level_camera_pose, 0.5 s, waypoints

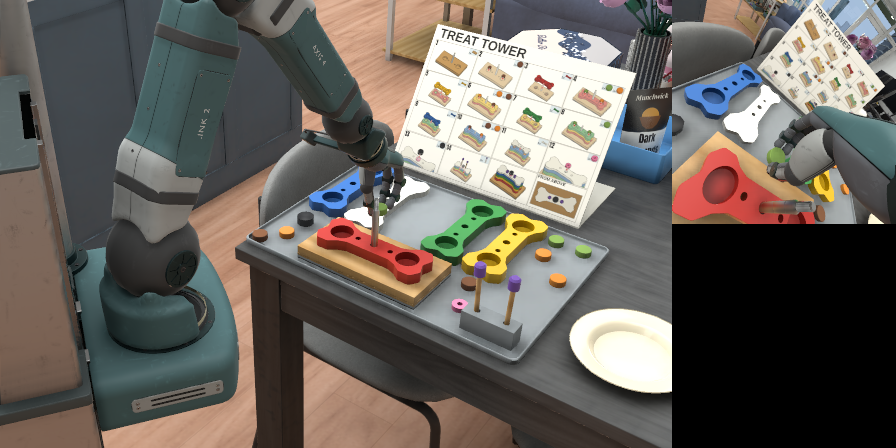R 90 738 1219, 0 100 0, 65 0 76, 22, tips 15 28 124, 23 65 125, 6 65 125. Base. Camera 834, 1 54 84, 100 -2 0
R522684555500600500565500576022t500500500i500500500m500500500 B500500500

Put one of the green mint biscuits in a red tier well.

R507692550500600500559500581007t501505499i500498499m500498499
